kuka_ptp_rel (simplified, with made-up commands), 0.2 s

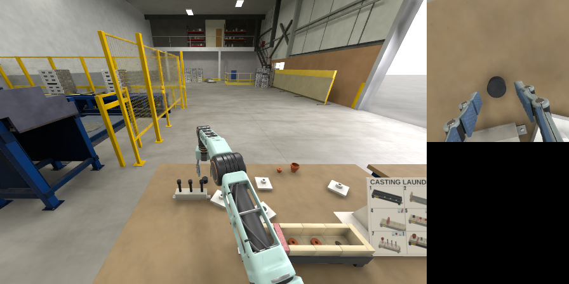R joints -16 66 0 34 -1 78 16, 706 186 74, 3 0 -100, 0 -100 0, 62. Torso joints 337. Base. Camera 11 135 653, 89 0 -46, 0 -100 0

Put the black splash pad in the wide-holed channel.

PTP_REL {A1 0.00, A2 -0.15, A3 0.00, A4 0.24, A5 0.00, A6 -0.12, A7 0.00}
